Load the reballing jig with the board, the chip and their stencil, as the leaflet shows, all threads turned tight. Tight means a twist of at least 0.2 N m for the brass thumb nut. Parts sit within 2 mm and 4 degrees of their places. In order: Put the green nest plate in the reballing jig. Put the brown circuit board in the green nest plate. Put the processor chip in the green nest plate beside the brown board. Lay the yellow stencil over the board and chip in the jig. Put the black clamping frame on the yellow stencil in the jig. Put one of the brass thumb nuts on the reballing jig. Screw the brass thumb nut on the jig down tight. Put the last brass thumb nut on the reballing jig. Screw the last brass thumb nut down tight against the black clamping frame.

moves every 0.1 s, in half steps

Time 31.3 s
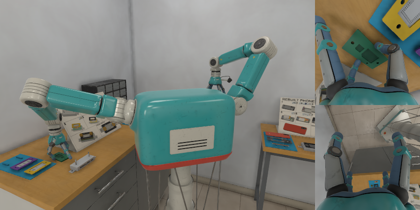C514 R591565558500600499403500476126t500427623i572500623m500572623r428500623e633493502 L367628486500600501450501414052t500531624i596500609m500466624r404500609e387531430

Lt500486493i496500504m500523491r504500504
Lt500484493i493500505m500525490r505500504
Lt500486495i494500505m500520493r505500504
L501504498498500499500t500492498i495500504m500514496r505500504
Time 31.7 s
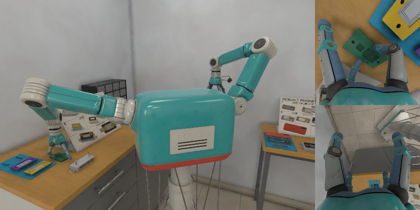C514 R591565558500600499403500476126t500427623i572500623m500572623r428500623e633493502 L367627486500600501450501414042t500527621i590500614m500471621r410500613e387531430

Lt500491497i494500504m500515495r505500504
Lt500490497i497500502m500516495r506500504
Lt500489496i498500501m500517494r504500503
L501496498t500488495i497500502m500519493
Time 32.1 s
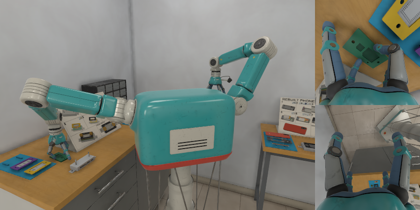C514 R591565558500600499403500476126t500427623i572500623m500572623r428500623e633493502 L367627486500600500450500414042t500527622i585500617m500471622r415500617e387531430

L501486498i496500503r502500501
L500470500i496500502r501500500
L502458499i499500501
L502454499r503500501
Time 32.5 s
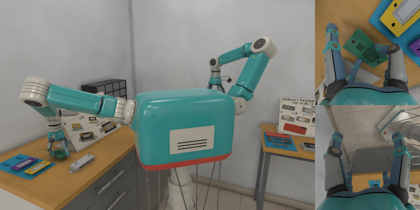C514 R591565558500600499403500476126t500427623i572500623m500572623r428500623e633493502 L367621486500600500450500414042t500527622i582500619m500472622r417500618e388530428

L501458498i499500500r505500503
L500474500i501500499r506500503
L500490500
Li498500501
Lr503500501
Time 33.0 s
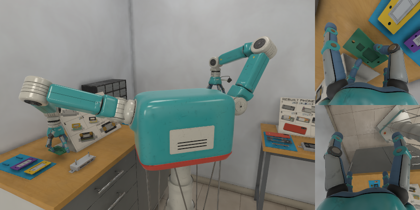C514 R591565558500600499403500476126t500427623i572500623m500572623r428500623e633493502 L367617485500600500450500414042t500527622i583500619m500472622r423500621e390528425

L502494499
L506478500
L515458500500504500500
L530436498500510500500
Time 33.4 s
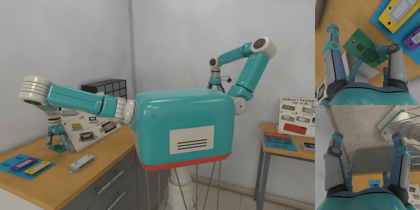C514 R591565558500600499403500476126t500427623i572500623m500572623r428500623e633493502 L368614486500600500449500414042t500527622i580500620m500472622r425500622e391527424

L543418496500514500500e524490461
L551404496500518500500e525494457
L555398498501520498500
L557398496501520498500
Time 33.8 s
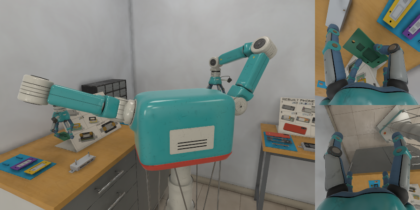C514 R591565558500600499403500476126t500427623i572500623m500572623r428500623e633493502 L377596485500600500440500420042t500527622i580500620m500472622r425500622e396525415

L557398496500520500500
L551408496500518500500
L542422498501514498500e502506494
L532442499501508498500
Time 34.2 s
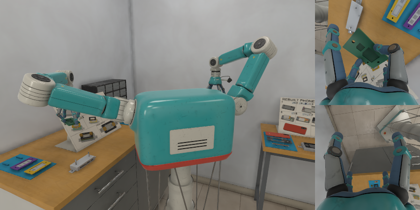C514 R591565558500600499403500476126t500427623i572500623m500572623r428500623e633493502 L390574484500600500429500430042t500527622i580500620m500472622r425500622e399525412

L521460500500504500500
L511480499
hold
hold
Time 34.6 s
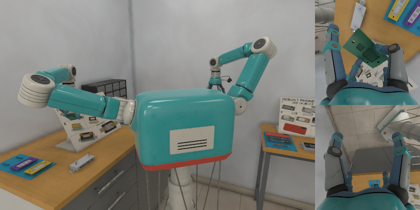C514 R591565558500600499403500476126t500427623i572500623m500572623r428500623e633493502 L393569484500600500427500431042t500527622i580500620m500472622r425500622e399525412

hold
hold
L500498500
B500500495
B500500486
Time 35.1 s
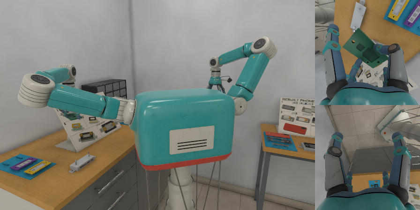C514 R592565558500600499403500476126t500427623i572500623m500572623r428500623e633493502 L393569485500600500427500432042t500527622i580500620m500472622r425500622e398525412

B500500474
B500499463
R502498499 L500498500 B500499454
L501498504 B500498445
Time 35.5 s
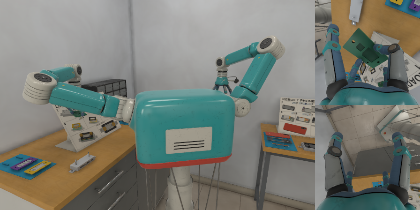C514 R601565550500600499401500487126t500427623i572500623m500572623r428500623e636493492 L395569499500600500420500440042t500527622i580500620m500472622r425500622e394525424

B500498437
R501498498 B500497431
R501498498 L500498500 B500496425
B500495421
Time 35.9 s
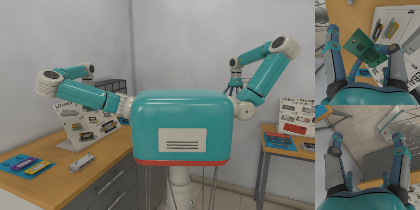C514 R617565533500600500400500506126t500427623i572500623m500572623r428500623e639494471 L405569525500600500410500457042t500527622i580500620m500472622r425500622e388525450

B500494418
L500498500 B500492416
B499491417
B498490419
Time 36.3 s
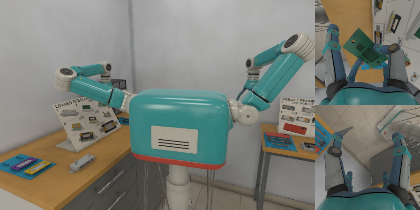C514 R629565514499600500404500527126t500427623i572500623m500572623r428500623e638494444 L420569550500600500403500476042t500527622i580500620m500472622r425500622e389525485

B498488423
B498486427
B498485433
B497484438
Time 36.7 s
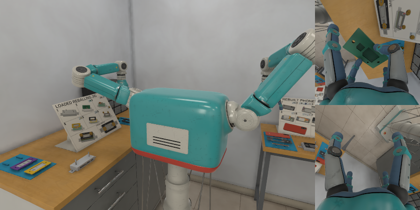C514 R637566489499600500413500549126t500427623i572500623m500572623r428500623e630494422 L443569574500600500400500500042t500527622i580500620m500472622r425500622e396525515

B498482446
B498481453
B499480461
B500479470
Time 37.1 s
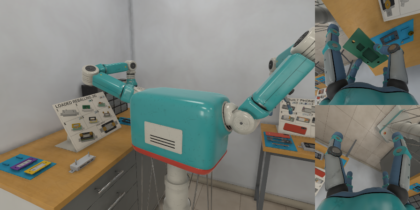C514 R639565476499600500420500559126t500427623i572500623m500572623r428500623e623494409 L456569583500600500401500512042t500527622i580500620m500472622r425500622e403525531

L499498498 B501479480
R499498502 L499498498
L497496497
R499496498
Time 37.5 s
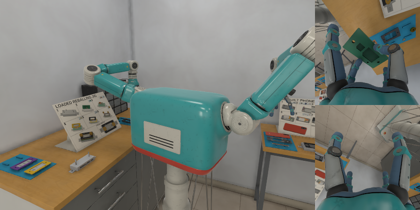C514 R639565474499600500421500561126t500427623i572500623m500572623r428500623e621493406 L457569583500600500401500514042t500527622i580500620m500472622r425500622e405525534

hold
hold
hold
hold
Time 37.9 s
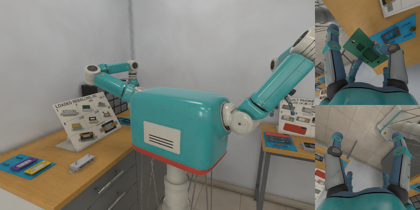C514 R639566473499600500421500561126t500427623i572500623m500572623r428500623e621493405 L458569584500600500401500514042t500527622i580500620m500472622r425500622e405525534

hold
hold
hold
B501500500
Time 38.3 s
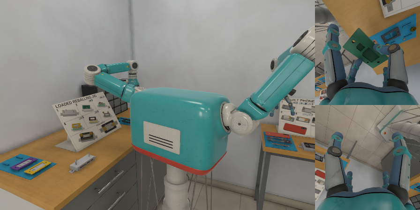C514 R639566473499600500421500561126t500427623i572500623m500572623r428500623e621493405 L458569584500600500401500514042t500527622i580500620m500472622r425500622e405525534

B508500500
B523500501
B537500506
B548502513
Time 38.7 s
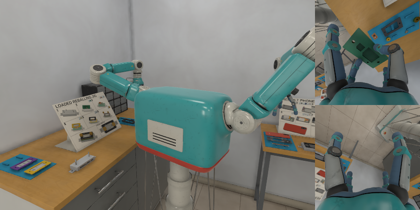C514 R645565477500600500422500563126t500427623i572500623m500572623r428500623e624493408 L467569593500600500401500517042t500527622i580500620m500472622r425500622e411525543

B556502511
B560503508
B564503505
B563503502
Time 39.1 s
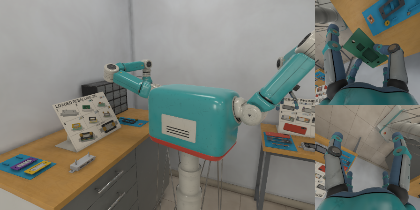C514 R662565499499600500422500562126t500427623i572500623m500572623r428500623e641493429 L482569612500600500401500516042t500527622i580500620m500472622r425500622e427525562

B558503500
B552503498
B544503496
B531503494
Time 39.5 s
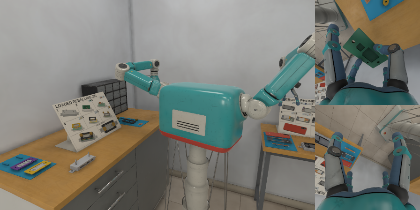C514 R675566517499600500421500562126t500427623i572500623m500572623r428500623e655493447 L495569628500600500401500515042t500527622i580500620m500472622r425500622e440525578

B517503494
hold
hold
hold
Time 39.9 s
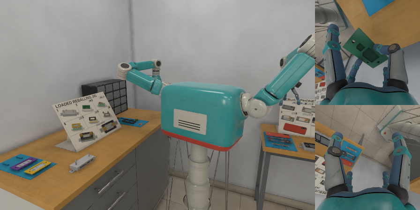C514 R676565517499600500422500562126t500427623i572500623m500572623r428500623e657493450 L497569631500600500401500516042t500527622i580500620m500472622r425500622e443525583

hold
hold
B500500502
B502500507
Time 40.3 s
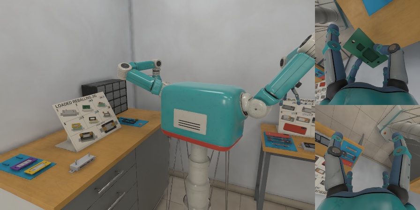C514 R676565517499600500422500563126t500427623i572500623m500572623r428500623e657493450 L497569631500600500401500516042t500527622i580500620m500472622r425500622e443525583

B503500516
B504500526
L498498499 B506500534
B508501540
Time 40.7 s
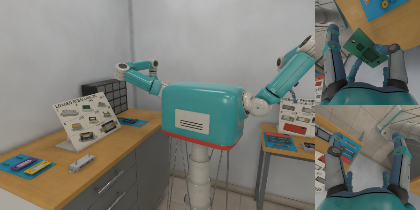C514 R677565527499600500417500556126t500427623i572500623m500572623r428500623e662493457 L490569627500600500400500509042t500527622i580500620m500472622r425500622e440525577

R499498502 B510502545
L500498500 B511502550
R499498502 B512503554
B513504559
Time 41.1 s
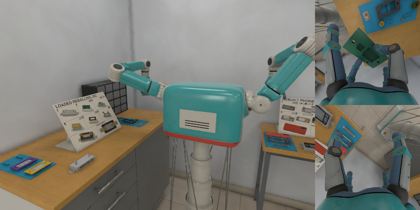C514 R676565547499600500410500544126t500427623i572500623m500572623r428500623e672493478 L477569619500600500400500494042t500527622i580500620m500472622r425500622e435525561

B514505562
B515506566
L498498499 B516507569
B517508571
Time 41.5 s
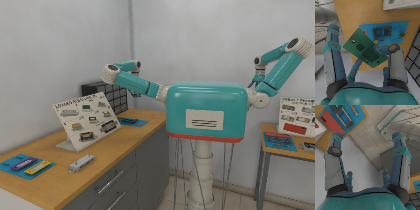C514 R669565581500600500402500521126t500427623i572500623m500572623r428500623e681493508 L457569602500600500405500470042t500527622i580500620m500472622r425500622e431525538

R499498502 B518510571
B518510572
R500498500 B518511570
B519514569
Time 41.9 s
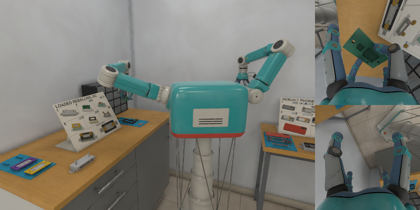C514 R653565612500600499400500496126t500427623i572500623m500572623r428500623e683493544 L443569579500600500415500447042t500527622i580500620m500472622r425500622e434525511

B519515567
B519516566
B520517562
B521519558
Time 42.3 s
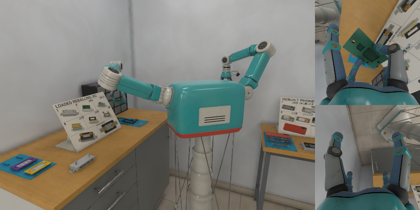C514 R631565637500600499404500472126t500427623i572500623m500572623r428500623e676493579 L435569556500600501430500429042t500527622i580500620m500472622r425500622e442525487

B519519556
B517519553
B516520545
L502496501 B515522538
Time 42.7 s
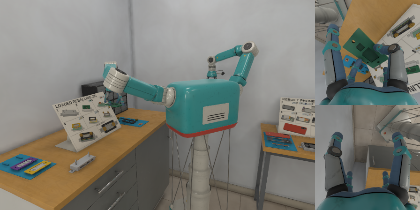C514 R611565653500600499410500456126t500427623i572500623m500572623r428500623e663493608 L433569538500600501444500417042t500527622i580500620m500472622r425500622e454525469

B513522535
B511523529
R505498497 L502496499 B509524520
B507525512
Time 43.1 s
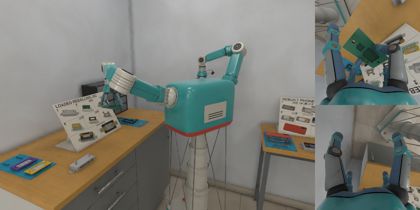C514 R592565664500600499418500443126t500427623i572500623m500572623r428500623e652493625 L432569524500600500457500410042t500527622i580500620m500472622r425500622e463525459

B505526507
L500498500 B503526502
B501527497
hold
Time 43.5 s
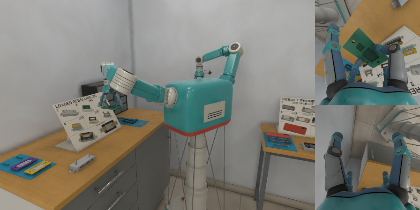C514 R588566666500600499419500441126t500427623i572500623m500572623r428500623e648493630 L432569523500600500459500409042t500527622i580500620m500472622r425500622e465525459

hold
hold
hold
R503496497
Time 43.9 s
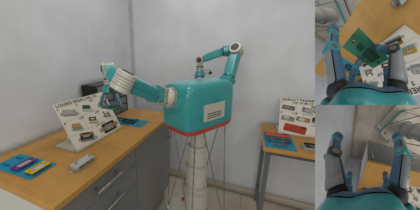C514 R589565666500600499419500441126t500427623i572500623m500572623r428500623e649493630 L432569524500600500458500409042t500527622i580500620m500472622r425500622e464525459

hold
hold
hold
hold
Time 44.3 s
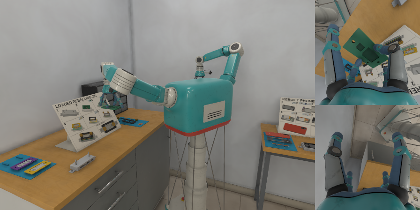C514 R589565666500600499419500442126t500427623i572500623m500572623r428500623e649493629 L431569524500600500458500409042t500527622i580500620m500472622r425500622e464525459

L491502483500496500500 B500500500
L479510467500492500500
L466528454500476500500
R498498499 L460546438500458500500
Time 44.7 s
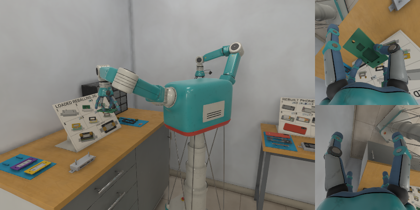C514 R589565666500600499418500442126t500427623i572500623m500572623r428500623e649493629 L425574518500600500469500405042t500527622i580500620m500472622r425500622e466525458

R499496498 L455558426500444500500
L450560429499438502500e516496494
R498498501 L447560434499436502500e504500499
L442560435499434502500e493500504
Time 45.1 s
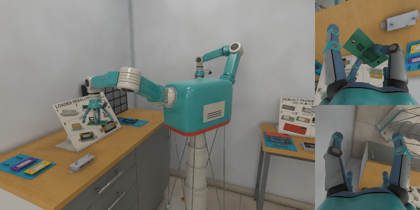C514 R588565666500600499419500442126t500427623i572500623m500572623r428500623e648493629 L415587502500600500515500401042t500527622i580500620m500472622r425500622e471523456

R503498497 L436554435500434500500e478500512
L429544437500436500500e464504516
R502498499 L422532441498438501500e458508521
R502498501 L423522437498436501500e458508523
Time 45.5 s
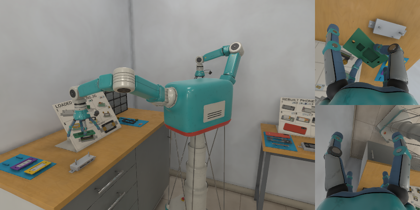C514 R589565666500600499419500442126t500427623i572500623m500572623r428500623e649493629 L399597489500600500559500419042t500527622i580500620m500472622r425500622e465524459

L444520423500436500500e473508515
L467522413499438502500e488504505
L492532416499450502500e498504499
R502498499 L505540428499462502500
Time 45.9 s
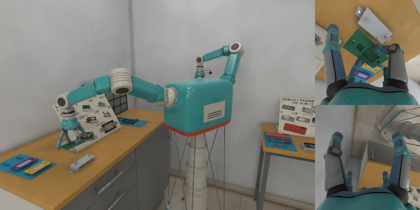C514 R589565666500600499419500441126t500427623i572500623m500572623r428500623e649493630 L393603471500600500587500450042t500527622i580500620m500472622r425500622e461525461

L508540452500476500500
L504532478
L502520492
hold
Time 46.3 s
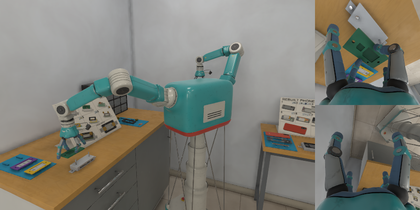C514 R589565666500600499419500441126t500427623i572500623m500572623r428500623e649494629 L394610466500600500590500457042t500527622i580500620m500472622r425500622e460526461

hold
hold
L512500502
L524504505
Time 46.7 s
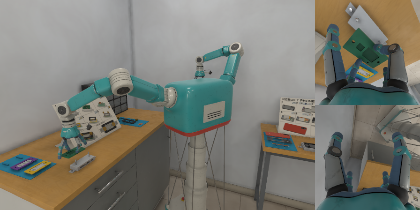C514 R589565666500600499419500441126t500427623i572500623m500572623r428500623e649494629 L395610467500600500590500457042t500527622i580500620m500472622r425500622e461526461

L536508506500498500500
L542510506
L538510505
L526512504e510486501
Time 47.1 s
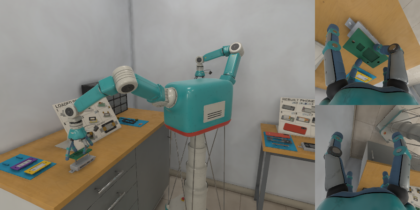C514 R589565666500600499419500441126t500427623i572500623m500572623r428500623e649494629 L403612468500600500590500457042t500527622i580500620m500472622r425500622e466523459

L514510502e498488506
L504508501e494492507
Le494498505
hold
